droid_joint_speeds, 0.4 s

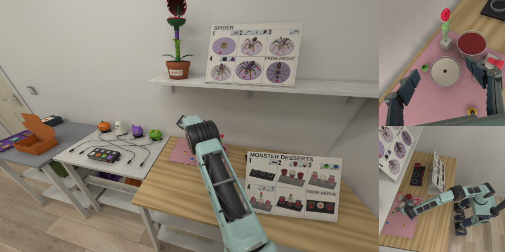R joints -25 60 -8 58 -40 56 -87, 757 84 125, 41 -52 -75, -78 -63 1, 100. Torso joints 357. Base. Head 5 31. Camera 10 143 697, 85 7 -52, 9 -100 0

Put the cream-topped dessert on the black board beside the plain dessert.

[0.01, 0.04, 0.00, -0.04, 0.00, -0.01, 0.00, 0.27, 0.000, 0.000, 0.000, 0.000, 0.00, 0.00]
